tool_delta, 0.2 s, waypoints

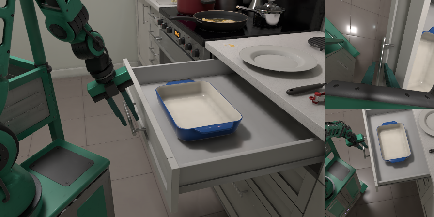R -108 497 765, 35 93 9, 90 -36 25, 32. Camera 1108, 0 51 86, 100 0 0

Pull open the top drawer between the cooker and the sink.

R501502475502501500500
